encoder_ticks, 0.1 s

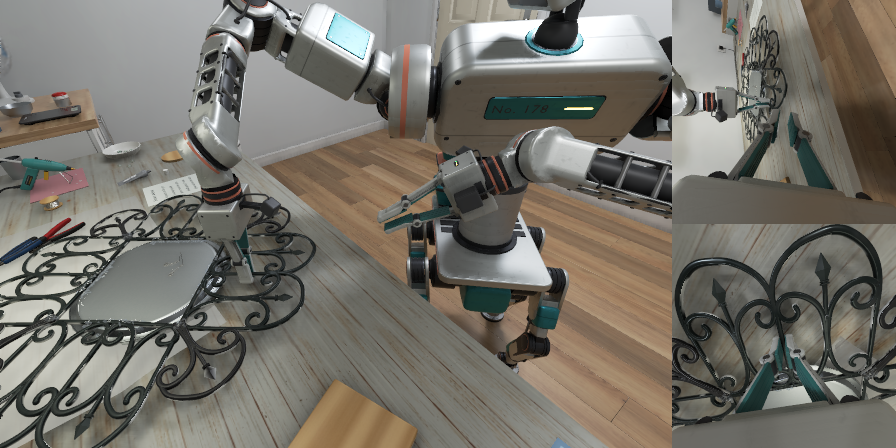R joints 6 122 -6 105 137 -70 113, 522 -568 29, 0 0 -100, 99 12 0, 6. L joints 102 1 -84 109 -137 51 -77, 438 -290 119, 4 -87 -50, 0 50 -87, 17. Torso joints 126. Camera 962 -273 479, -80 -19 -57, -19 98 -6
2121,3441,1982,3239,3605,1250,3334,6,3207,2060,1096,3287,484,2623,1173,17,126

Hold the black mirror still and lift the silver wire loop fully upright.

2137,3423,1961,3205,3611,1230,3303,0,3207,2060,1096,3287,484,2623,1173,17,126
